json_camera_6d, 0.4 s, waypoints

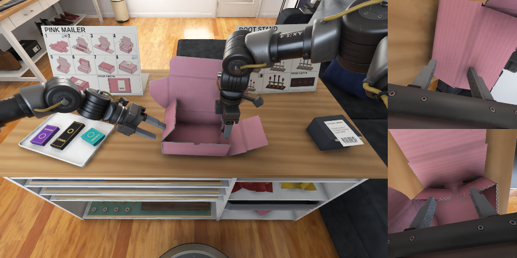R 114 -11 658, 1 64 77, 3 77 -64, 66. L -128 7 628, 79 38 48, 61 -52 -60, 59. Base. Head 0 50. Camera 579, 0 -64 -77
{"right": {"position": [0.114, -0.011, 0.658], "rotation": [1.000, -0.025, 0.014, 0.028, 0.769, -0.639], "gripper": 0.066}, "left": {"position": [-0.128, 0.007, 0.628], "rotation": [-0.021, -0.767, 0.642, 0.614, -0.517, -0.597], "gripper": 0.059}, "base": [0.000, 0.000, 0.000], "head": [-0.001, 0.874]}

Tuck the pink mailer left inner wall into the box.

{"right": {"position": [0.113, -0.007, 0.665], "rotation": [0.999, -0.029, 0.015, 0.032, 0.766, -0.642], "gripper": 0.066}, "left": {"position": [-0.115, 0.010, 0.632], "rotation": [-0.022, -0.763, 0.646, 0.711, -0.466, -0.526], "gripper": 0.060}, "base": [0.000, 0.000, 0.000], "head": [0.002, 0.872]}
